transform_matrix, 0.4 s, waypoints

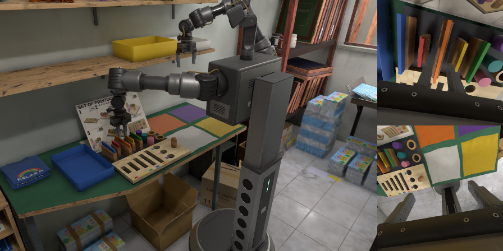R 457 6 490, 0 0 -100, 0 -100 0, 110. L 551 415 126, -1 0 -100, 2 -100 0, 28. Base. Camera -699 1100 895, 64 -62 -46, -69 -72 2
right matrix: 1.000 0.000 0.000 0.457 0.000 -1.000 0.000 0.006 0.000 0.000 -1.000 0.490; gripper: 0.110
left matrix: 1.000 0.024 -0.006 0.551 0.024 -1.000 0.002 0.415 -0.006 -0.002 -1.000 0.126; gripper: 0.028
base: 0.000 0.000 0.000

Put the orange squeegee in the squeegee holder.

right matrix: 1.000 0.000 0.000 0.457 0.000 -1.000 0.000 0.007 0.000 0.000 -1.000 0.490
left matrix: 1.000 0.023 -0.003 0.555 0.023 -1.000 0.001 0.415 -0.003 -0.001 -1.000 0.079
